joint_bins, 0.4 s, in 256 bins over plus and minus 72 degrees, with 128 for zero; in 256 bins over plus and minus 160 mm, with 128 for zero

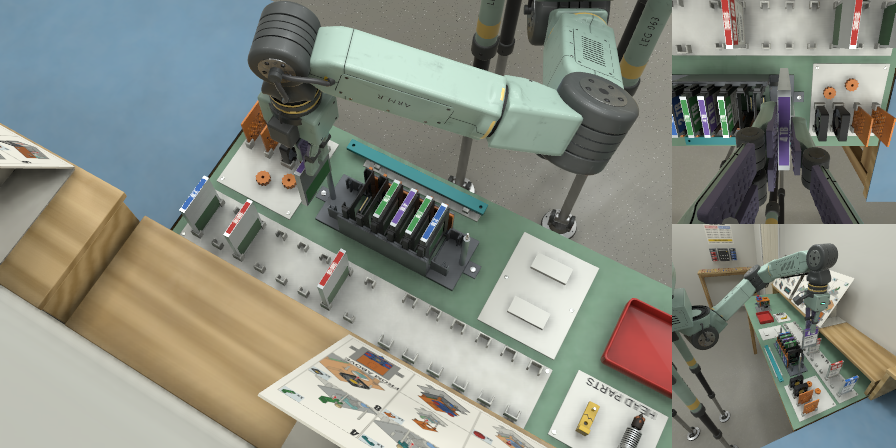R joints -19 118 71 90 61 107 109, 624 -259 246, 1 0 -100, -15 -99 0, 9. Torso joints 595. Base. Camera 1029 35 1146, -33 -22 -92, -39 92 -9

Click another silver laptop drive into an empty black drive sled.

106 121 119 154 126 125 123 0 128 128 128 128
